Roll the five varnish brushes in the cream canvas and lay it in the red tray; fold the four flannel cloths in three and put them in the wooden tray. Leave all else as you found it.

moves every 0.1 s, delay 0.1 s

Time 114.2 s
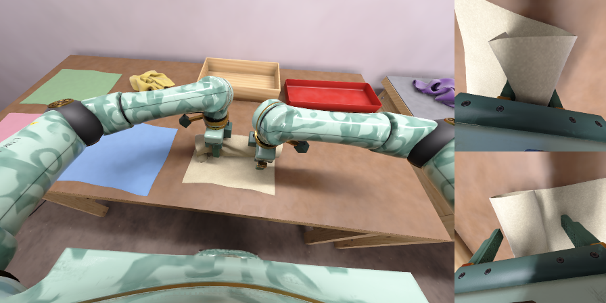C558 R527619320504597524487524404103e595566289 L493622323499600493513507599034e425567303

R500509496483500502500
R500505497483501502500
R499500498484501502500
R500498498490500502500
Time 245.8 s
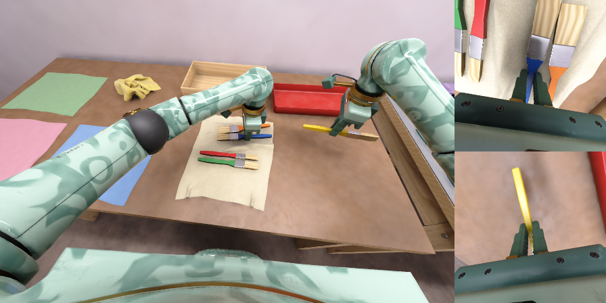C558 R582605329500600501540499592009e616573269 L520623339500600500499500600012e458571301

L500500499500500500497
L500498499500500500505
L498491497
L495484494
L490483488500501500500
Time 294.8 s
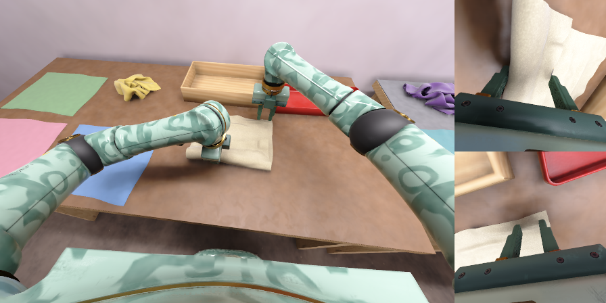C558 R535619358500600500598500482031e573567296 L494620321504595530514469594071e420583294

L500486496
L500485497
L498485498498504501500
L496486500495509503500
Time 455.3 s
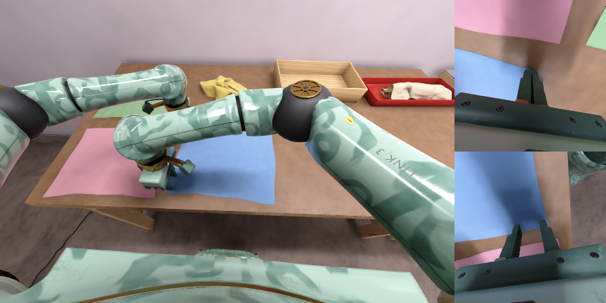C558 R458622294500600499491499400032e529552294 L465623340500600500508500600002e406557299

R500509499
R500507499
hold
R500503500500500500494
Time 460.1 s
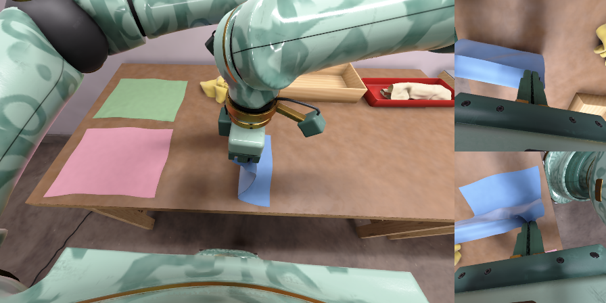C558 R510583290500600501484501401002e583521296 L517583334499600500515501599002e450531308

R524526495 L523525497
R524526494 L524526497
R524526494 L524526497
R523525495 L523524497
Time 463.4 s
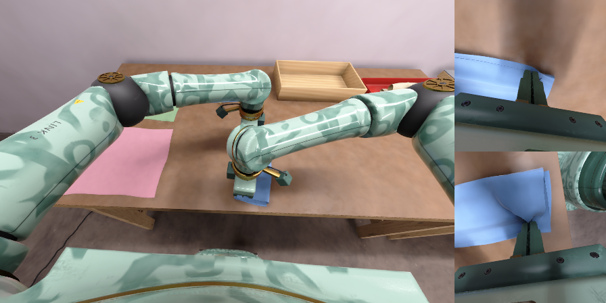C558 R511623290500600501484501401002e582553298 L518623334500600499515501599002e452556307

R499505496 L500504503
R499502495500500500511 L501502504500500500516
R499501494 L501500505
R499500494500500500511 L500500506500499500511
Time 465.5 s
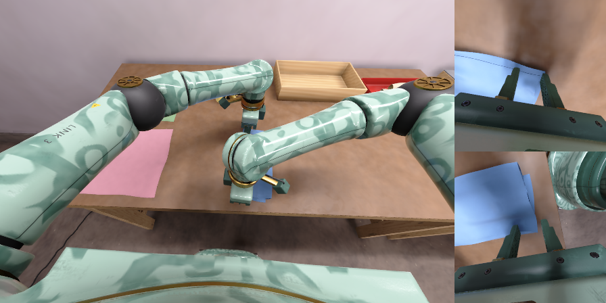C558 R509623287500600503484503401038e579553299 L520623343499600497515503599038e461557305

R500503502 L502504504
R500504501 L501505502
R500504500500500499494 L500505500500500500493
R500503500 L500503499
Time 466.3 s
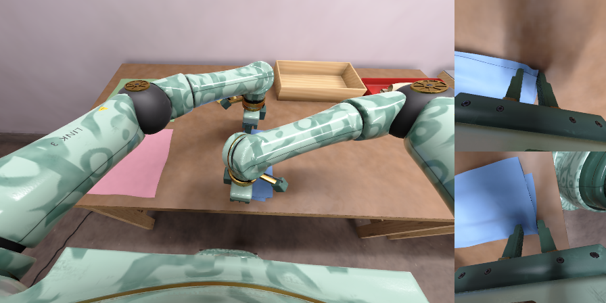C558 R510625289500600503484503401019e579554299 L521624344499600497515503599018e463558304

R500501501500500500493 L499503498500500500493
R500501502
R500502502499500500495 L499503498500500500496
hold
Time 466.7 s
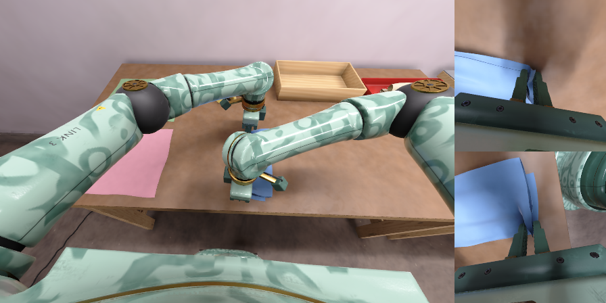C558 R510625290500600503484503401006e579554299 L521624343500600497515503599007e462558304

R501502501500500500497 L499503498500500500497
L500503498
R501502501 L500503498
hold
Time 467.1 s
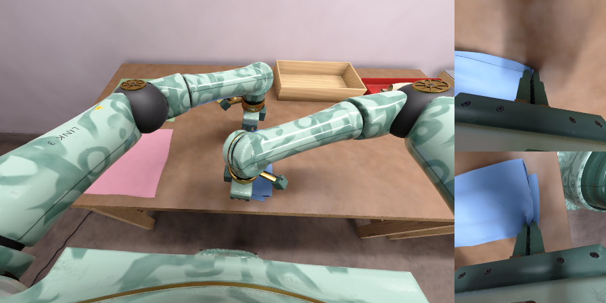C558 R510625290500600504484503401003e580554299 L521624343500600497515503599003e461558305

L499503498500500501497
hold
hold
L500503499500500500504
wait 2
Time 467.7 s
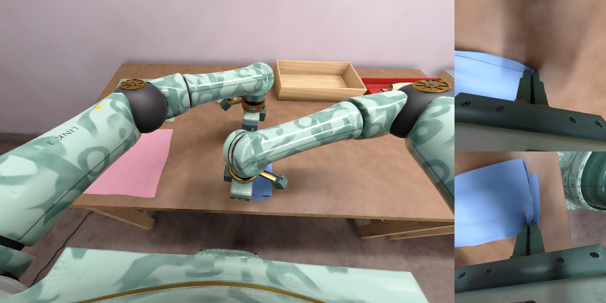C558 R510625290500600503484503401003e580554299 L521624343499600497515503599003e461558305

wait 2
R501498500 L500500499
R501493500 L500495500e499494502
R501488499 L501489500
R502484498 L503484500
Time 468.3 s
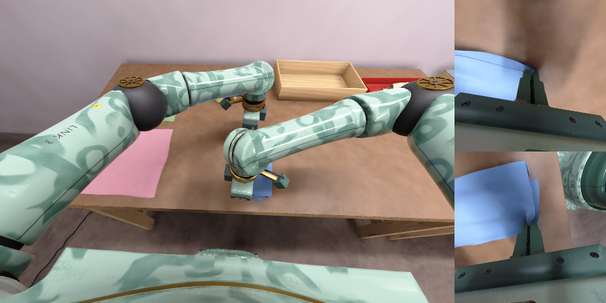C558 R510623290500600503484503401003e580553298 L521623342499600497515503599003e461556305

R504481497 L505480500
R506481497 L506480501
R504487497499500500500 L504487501
R501495498
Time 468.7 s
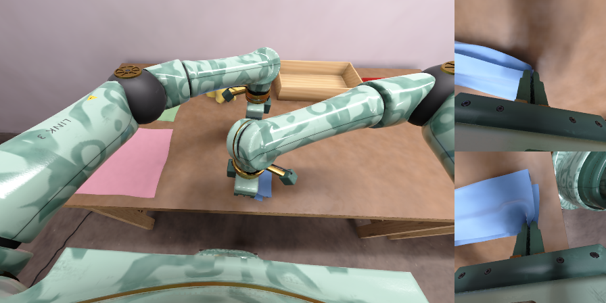C558 R512615289500600504485504401003e582546299 L523615342499600497515503599003e462552305

L500499500
hold
hold
hold
R504492497500503500500e505497499 L504492500500502500500
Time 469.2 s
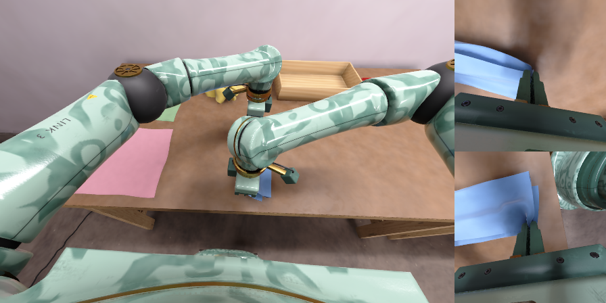C558 R512615289500600503485503401003e582546299 L523615342499600497515503599003e462552305

R508484496500505500500 L508485499500505500500
R510480496 L511480499
R510480496499502500500 L511480499
R509479497 L509479501
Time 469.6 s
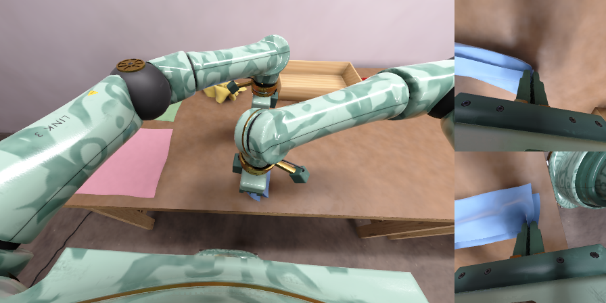C558 R515609288500600504480504402003e585542298 L526609341499600496519504598003e465549305

R508479498499500500500 L507479501
R506480498 L505479502
R505480498499498500500 L502479503501499500500
R506480500499496500500 L499480505501496500500
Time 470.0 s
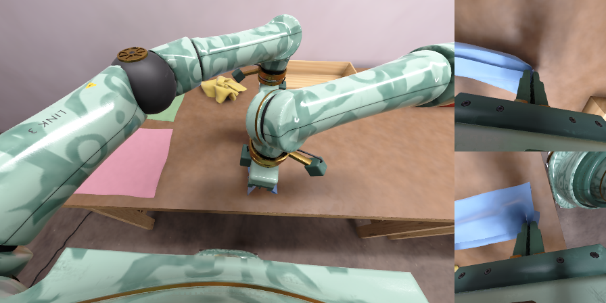C558 R519599288500600504481504402003e590533296 L529599342499600496519504598003e469544304

R508481502499494500500 L495480507501493500500
R510482504499492500500 L493481509500491500500
R511483505499490499500 L491482511500490500500
R511484506499489499500 L489484511501488500500
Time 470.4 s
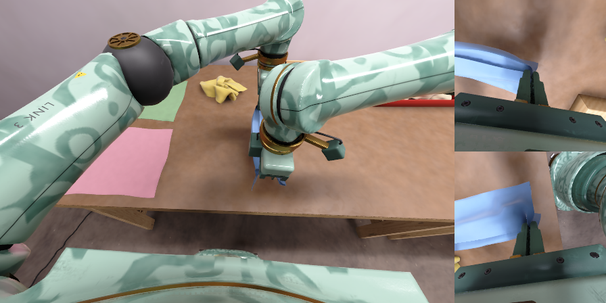C558 R523591290499600504492504400003e595529293 L527591345500600495508505600003e469539304

R511486507499488499500 L487486511501488500500
R511489507499488500500 L486488510501488500500
R511491508499487499500 L485490510501487500500
R510492509499486499500 L482491510501486500500
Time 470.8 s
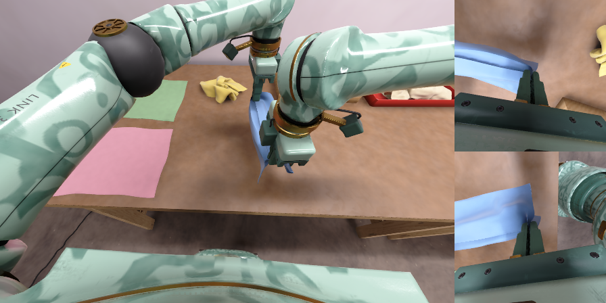C558 R527586294499600504510504401003e600528290 L522586348501600496491504599003e465536305

R509491511499485498500e507505497 L479491511501484500500e481490504
R509492512499485498500 L478491510501484499500
R509493513500484498500 L477492509502483499500
R509494515500483497500 L476493508502483499500
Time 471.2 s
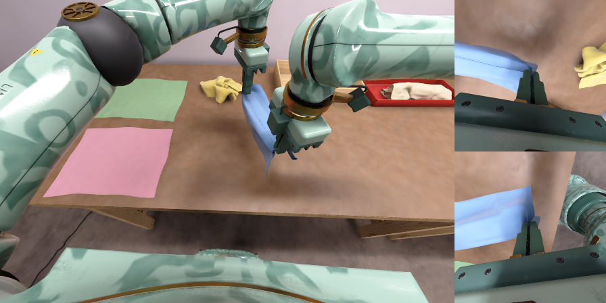C558 R531583300500600504531504405003e603530289 L514583351504600497469504595003e456533307

R508494516500483497500 L474493508502482499500
R508495517500483497500 L474493507502482498500
R508495518501483497500 L475494506502482498500
R507495519501483497500 L476495506502483499500
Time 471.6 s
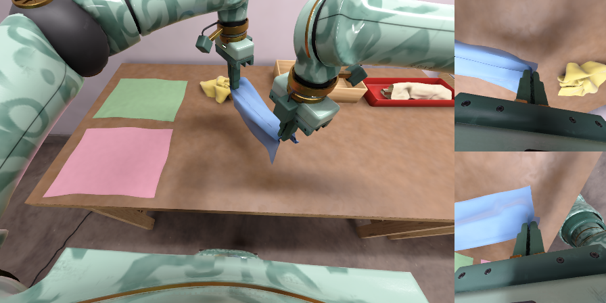C558 R534580308502600506554504416003e603532289 L505581353508600499447505585003e444530308

R507496520501484497500 L476495506502483500500
R506497520501484497500 L477495505503483500500
R506497520501484497500 L478496504503483499500
R505497521501485497500 L479496504503484499500
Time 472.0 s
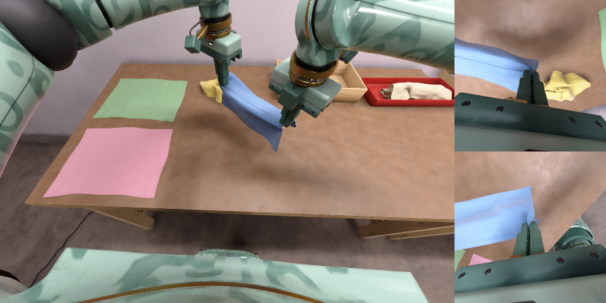C558 R535579317503600509572504431003e602534289 L497579354510599503429505570003e434528308

R505497521501486497500 L480496504503485500500
R505497522502486497500 L481496504503485500500
R505497522502486497500 L481497503503485500500
R504498522503486497500 L482497503503485500500
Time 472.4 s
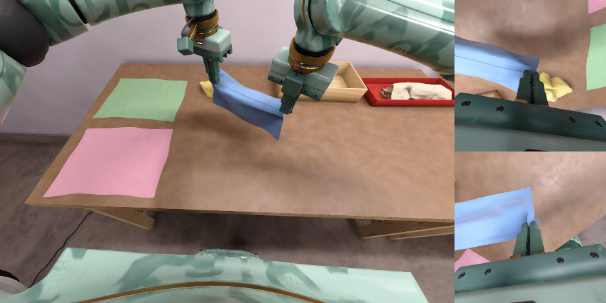C558 R536577327503599512585504447003e600537291 L491578355511599508416505554003e427526307

R503498522503487497500e492511505 L483497503504485500500
R503498522503487497500 L483497502504486501500e485490494
R502498522502488497500 L484498502503486501500
R502498522503488497500 L485497502503487501500
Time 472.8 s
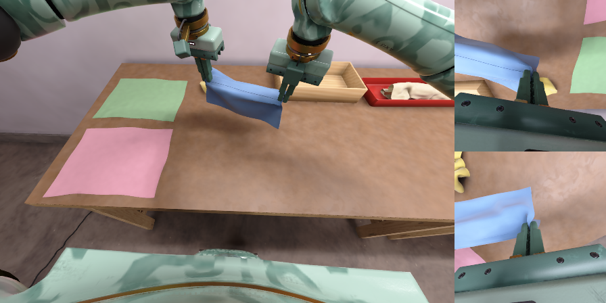C558 R536576336502599517593504464003e596542293 L487576355511598514407505537003e422523305

R502499521503489497500 L485498502504487501500
R502499521503489497500 L486498502504488501500
R502499520503490498500 L487499501503488501500
R502500519504491498500 L488500501503489501500
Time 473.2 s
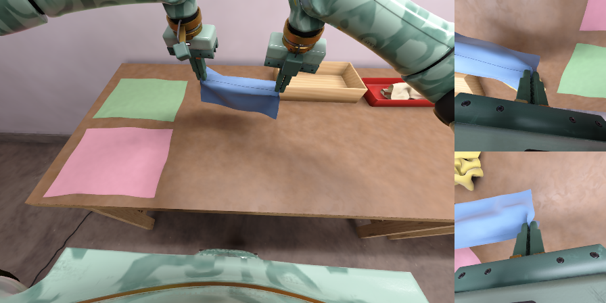C558 R535576344500598521598504481003e592545295 L483576356509598520403505522003e418521303

R502500518504491498500 L489499501503489501500
R501500518503492497500 L489499501503490502500
R502500516502493498500 L490499501503491502500
R503500510502496498500 L492500501
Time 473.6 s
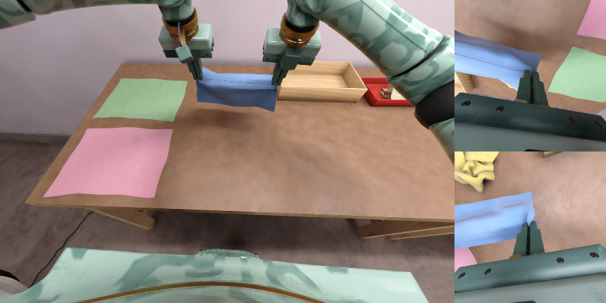C558 R533575351497597524600504493003e589548296 L481575356507597525401505509003e416519302

hold
hold
hold
hold
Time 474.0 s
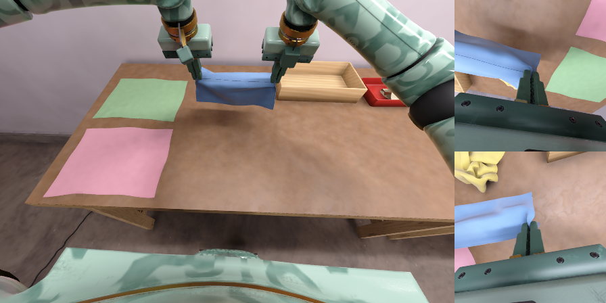C558 R533575352497597525600504495003e588549296 L481575356507597525400505508003e416519302

hold
hold
hold
hold
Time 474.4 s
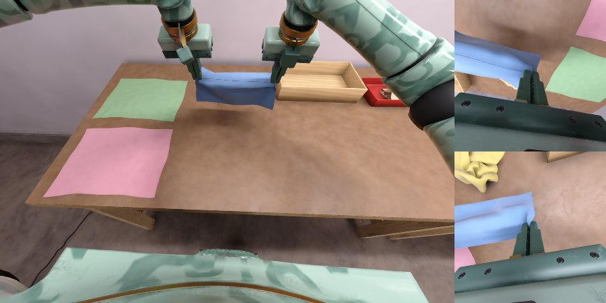C558 R533575352497597525600504495003e588549296 L481575356507597525400505508003e416519302

hold
R504500501
R502500505 L497501504
R501500508 L499501507
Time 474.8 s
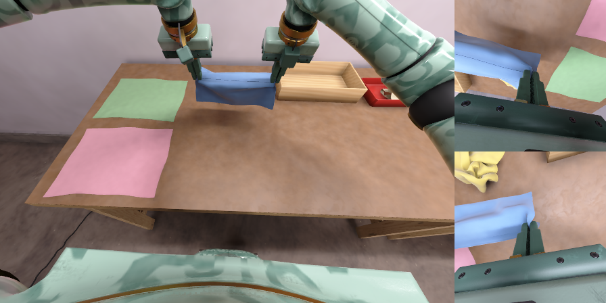C558 R533575353497597525600504495003e588549297 L481575356507597525400505508003e416519302

R501500506 L499501506
hold
hold
L498500499500499501500
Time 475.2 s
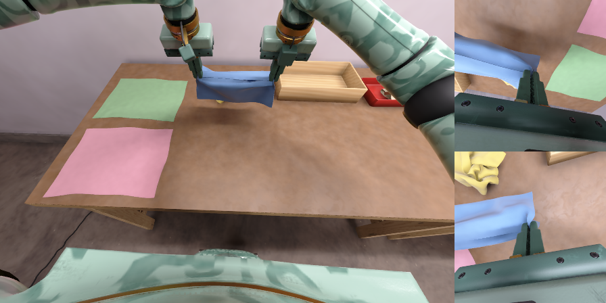C558 R533575354498597525600504495003e586548297 L481576358506597525400504507003e418520303

hold
hold
hold
B501498500
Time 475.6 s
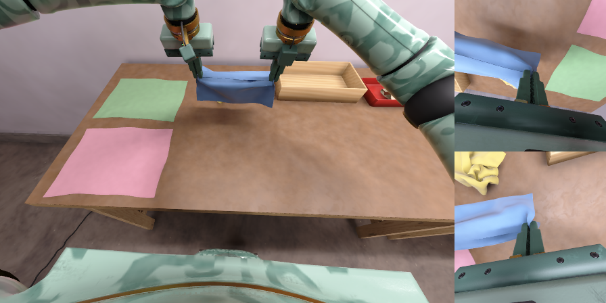C558 R533575354498597525600504495003e586548297 L481576358506597525400504507003e418519303

B502492500
B504483500
B507474500
B510465500
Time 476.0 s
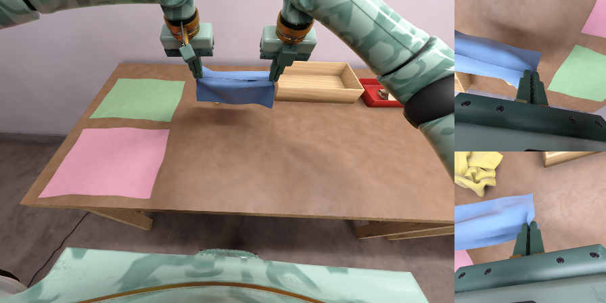C558 R533575354498597526600503495003e585548297 L481576358506597525400504507003e417519303

B512456501
B514449501
B516443500
B517438500
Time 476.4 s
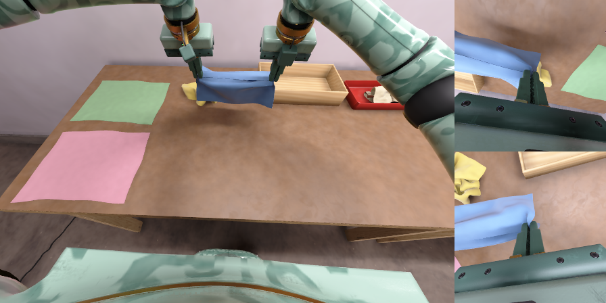C558 R533575354498597526600503495003e586548297 L481575358506597525400504507003e418519303

B518434500
B518431500
B519430501
B519431501
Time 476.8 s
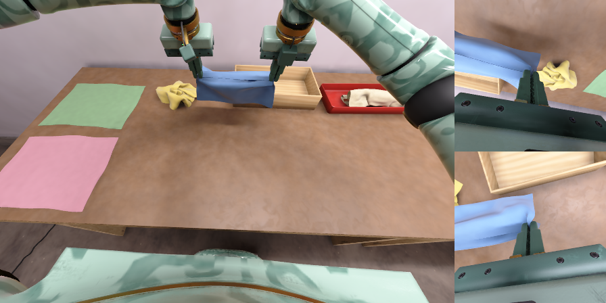C558 R533576354498597525600504495003e583548296 L481576358506597525400504507003e414519302

B519432500
B517434500
B516438500
B515444500
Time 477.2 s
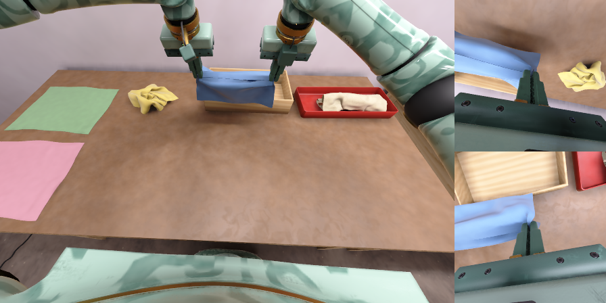C558 R532576354498597525600504495003e586548297 L481576358505597525400504507003e417519303

B514451500
B512458500
B509466500
B506475500
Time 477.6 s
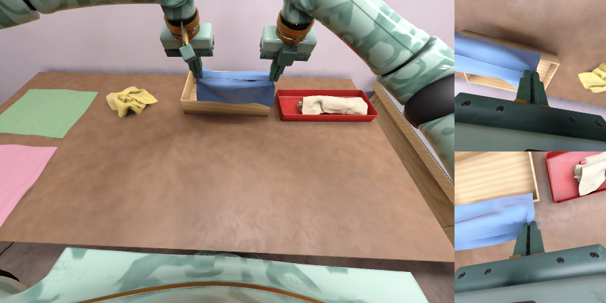C558 R532576354498597525600504495003e586548297 L481576358505597525400504507003e417519303

B504485500
hold
hold
hold
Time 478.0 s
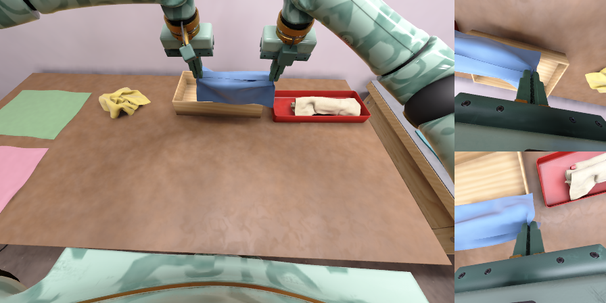C558 R532576354498597525600504495003e586548297 L481576358505597525400504507003e418519303

hold
hold
hold
hold
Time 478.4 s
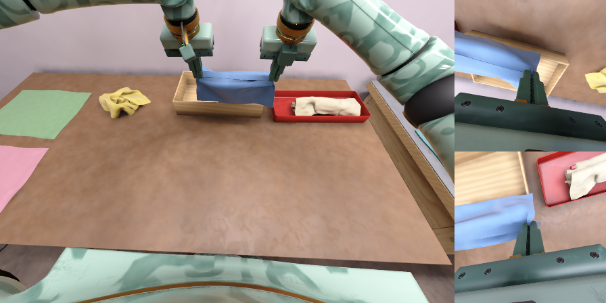C558 R533576354498597525600504495003e586548297 L481576358506597525400504507003e418519303

R500499499500500500500 L500499499500500500500
hold
hold
hold
